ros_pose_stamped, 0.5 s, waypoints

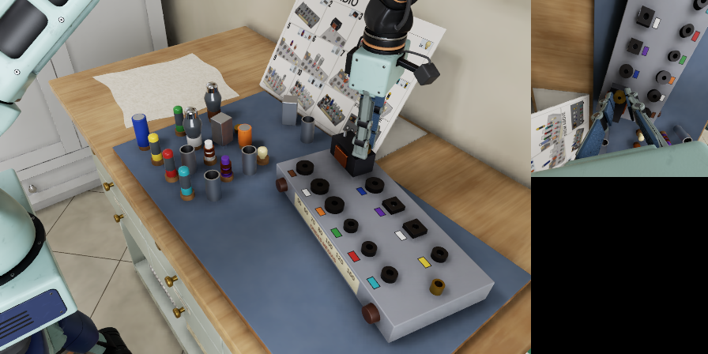R 629 -118 135, 0 0 -100, -93 -37 0, 24. Base. Camera 117 -523 600, 44 61 -66, 81 -59 0
pose: {position: {x: 0.6290, y: -0.1184, z: 0.1354}, orientation: {x: -0.828, y: 0.561, z: 0.000, w: 0.001}}
gripper: {position: 0.0240}
base: {forward: 0.0000, left: 0.0000, turn_left: 0.000}

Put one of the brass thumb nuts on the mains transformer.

pose: {position: {x: 0.6281, y: -0.1176, z: 0.1323}, orientation: {x: -0.416, y: 0.909, z: 0.000, w: 0.002}}
gripper: {position: 0.0007}
base: {forward: -0.0001, left: 0.0000, turn_left: 0.000}
